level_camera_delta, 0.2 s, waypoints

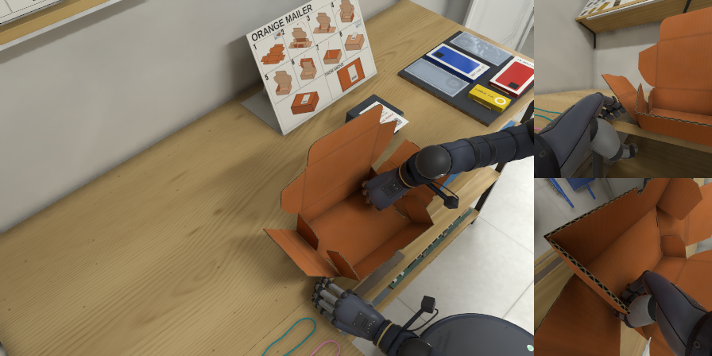R 279 985 777, -3 76 65, -76 41 -50, 0, tips 16 35 125, 21 50 124, 5 47 123, -12 45 121, -27 49 109. L 153 999 524, -30 54 79, 83 56 -7, 62, tips 15 -9 124, 21 -86 125, 4 -85 125, -12 -86 122, -28 -88 110. Base. Camera 1855, 0 76 65, 100 0 0

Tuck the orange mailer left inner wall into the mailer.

R502505500501500498500t500520492i500497499m500500500r500501500l500500500 L503495504510501485501t500500500i500499500m500500500r500500500l500500499 B500500500
